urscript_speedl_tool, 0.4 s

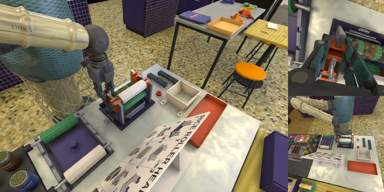R -140 441 421, 0 100 0, 69 0 73, 30. Base. Camera 1432, 4 73 68, 100 -5 0

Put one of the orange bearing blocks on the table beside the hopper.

speedl(in_tool([-0.011, 0.006, -0.166, 0.00, 0.00, 0.00]), a=5)
rq_move(252)
set_base([0.000, 0.000, 0.000])
